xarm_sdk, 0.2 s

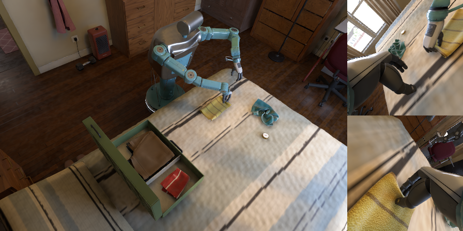R 641 112 17, 15 -7 -99, -1 100 -7, 17, tips 15 19 125, 21 52 126, 4 50 126. L 565 273 146, -4 1 -100, -99 14 4, 54, tips 15 -12 125, 21 -81 125, 4 -81 126. Base. Camera 1229 -1147 1409, -42 45 -79, 66 75 7
right.set_servo_cartesian([640.8, 112.1, 17.0, -176.0, 8.4, -178.8])
right.set_gripper_position(154)
right.move_thumb(15.2, 18.5, 124.6)
right.move_index(21.2, 51.9, 126.1)
right.move_middle(3.7, 49.9, 126.1)
left.set_servo_cartesian([565.4, 272.9, 145.8, 177.6, 0.0, -98.3])
left.set_gripper_position(478)
left.move_thumb(15.1, -12.1, 124.5)
left.move_index(21.2, -81.2, 125.1)
left.move_middle(4.1, -81.0, 125.6)
base.move(0.0, 0.0, 0.0)

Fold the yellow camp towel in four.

right.set_servo_cartesian([641.0, 110.8, 15.1, -176.0, 8.4, -178.7])
right.set_gripper_position(32)
right.move_thumb(15.8, 31.6, 123.1)
right.move_index(20.7, 45.0, 124.0)
right.move_middle(4.2, 46.9, 124.6)
left.set_servo_cartesian([565.7, 273.0, 145.6, 177.6, -0.1, -98.3])
left.set_gripper_position(479)
left.move_thumb(15.1, -12.0, 124.5)
left.move_index(21.1, -81.2, 125.1)
left.move_middle(4.1, -81.1, 125.5)
base.move(0.0, -0.1, 0.0)
